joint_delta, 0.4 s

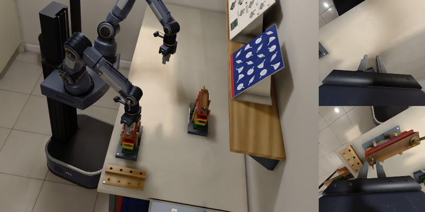R joints 12 22 1 99 -24 57 8, 447 -328 211, 0 0 -100, 12 99 0, 23. L joints 6 21 16 105 -29 62 10, 430 202 242, 0 0 -100, 26 96 0, 24. Torso joints 570. Base. Camera 822 -1353 1535, -16 67 -72, 92 36 13

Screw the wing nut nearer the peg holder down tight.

R564499585497464518039500 B500500500
